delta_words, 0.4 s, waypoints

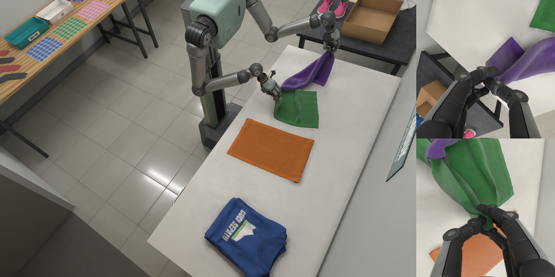R 237 1303 1086, 52 84 -17, 70 -53 -48, 0, tips 0 -7 142, 23 -5 144, 0 11 149, -23 -7 141. L 608 1232 1359, 32 95 -3, -95 32 -2, 1, tips 0 8 143, 23 11 141, 0 -11 148, -23 2 143. Base. Camera 2266, -12 84 53, 99 14 0

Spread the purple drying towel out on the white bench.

R right 43 up 56 near 38 tipnear 3 cw 2 tipright 3t500516490i500493496m500479490r500500500 L right 31 up 55 away 27 tipaway 1 cw 11 tipright 5 close 1t500480489i500501499m500519492r500504498 B500500500
